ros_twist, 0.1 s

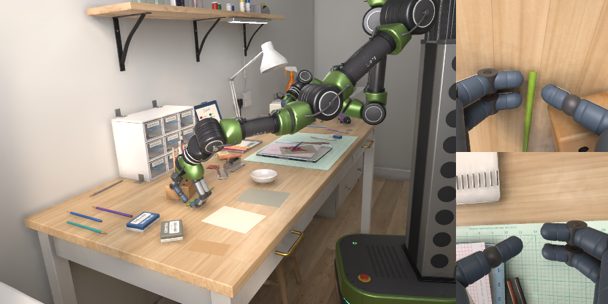R 500 -220 817, 42 0 -91, -30 -94 -14, 17, tips 0 -17 129, 12 16 131, -12 16 131. L 724 509 742, 9 -3 -100, 94 -33 9, 17, tips 0 18 129, 12 -16 131, -12 -16 131. Base. Camera 402 1458 1188, 19 -94 -28, -98 -18 -6

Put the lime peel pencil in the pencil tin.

right_twist: {linear: {x: 0.000, y: 0.000, z: 0.000}, angular: {x: 0.00, y: 0.00, z: 0.00}}
right_gripper: {position: 0.016}
right_thumb: {thumb_x: 0.000, thumb_y: 0.000, thumb_z: 0.000}
right_index: {index_x: 0.000, index_y: 0.000, index_z: 0.000}
right_middle: {middle_x: 0.000, middle_y: 0.000, middle_z: 0.000}
left_twist: {linear: {x: 0.000, y: 0.000, z: 0.000}, angular: {x: 0.00, y: 0.00, z: 0.00}}
left_gripper: {position: 0.007}
left_thumb: {thumb_x: 0.000, thumb_y: -0.010, thumb_z: 0.000}
left_index: {index_x: 0.000, index_y: 0.000, index_z: 0.000}
left_middle: {middle_x: 0.000, middle_y: 0.010, middle_z: 0.000}
cmd_vel: {linear: {x: 0.000, y: 0.000}, angular: {z: 0.00}}
